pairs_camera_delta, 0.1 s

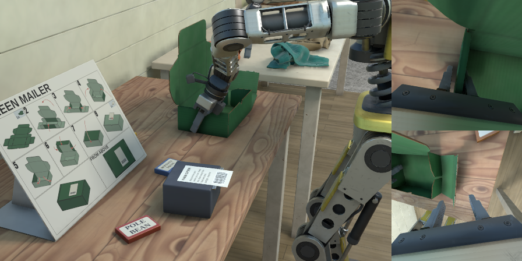R 187 -276 1753, -13 99 9, 6 -8 100, 55. L 2 -11 1496, -42 79 44, 41 -27 87, 21. Base. Camera 612, 0 -92 -40

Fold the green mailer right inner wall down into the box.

R: position x=+4 y=-3 z=+21 rotation rx=-3.5 ry=+8.4 rz=+2.0 | L: position x=-3 y=+20 z=-1 rotation rx=-1.3 ry=-1.0 rz=+0.9 grip=-1
